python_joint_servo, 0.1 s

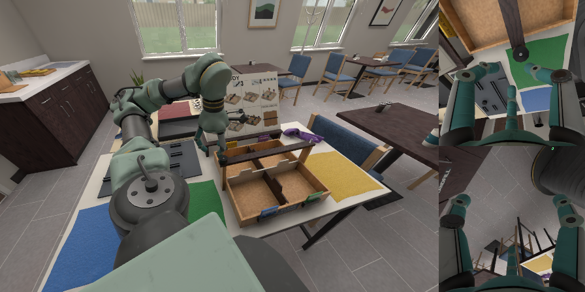R joints -3 126 4 120 -83 87 92, 335 -406 241, 0 0 -100, 0 100 0, 142, tips 0 -82 147, 71 41 147, -71 41 147. L joints 79 90 -50 134 -125 143 -100, 259 411 213, 0 0 -100, -3 -100 0, 50, tips 0 33 146, 29 -17 147, -28 -16 147. Torso joints 355. Base. Head 58 40. Camera 69 72 549, 40 65 -64, 85 -53 0
right.servo_j([-0.050, 2.196, 0.075, 2.102, -1.452, 1.520, 1.614])
right.gripper.move(0.142)
right.move_thumb(0.000, -0.082, 0.147)
right.move_index(0.071, 0.041, 0.147)
right.move_middle(-0.071, 0.041, 0.147)
left.servo_j([1.381, 1.579, -0.877, 2.344, -2.175, 2.488, -1.745])
left.gripper.move(0.050)
left.move_thumb(0.000, 0.033, 0.146)
left.move_index(0.029, -0.017, 0.147)
left.move_middle(-0.028, -0.016, 0.147)
torso.move(0.355)
base.move(0.000, 0.000, 0.000)
head.move(1.012, 0.699)

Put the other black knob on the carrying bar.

right.servo_j([-0.049, 2.200, 0.078, 2.098, -1.448, 1.525, 1.608])
left.servo_j([1.445, 1.697, -0.968, 2.306, -2.174, 2.458, -1.654])
torso.move(0.353)
